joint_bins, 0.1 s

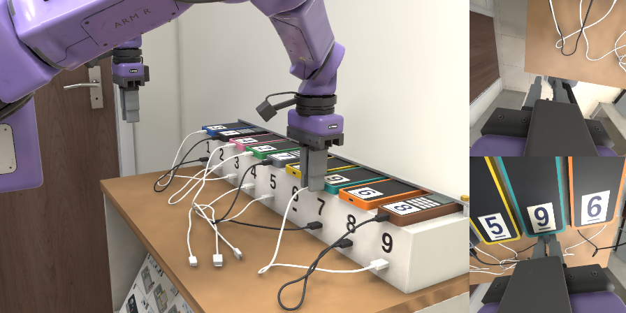R joints 121 28 43 88 -38 -74 63, 558 -178 116, 1 0 -100, 0 -100 0, 11. L joints 157 69 27 134 -46 -94 79, 370 272 172, 0 0 -100, 0 -100 0, 26. Torso joints 775. Base. Camera 72 -811 387, 45 85 -27, 88 -47 0

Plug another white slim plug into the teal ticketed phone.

128 128 128 128 128 128 128 0 128 128 128 128 128 128 128 70 128 128 128 128
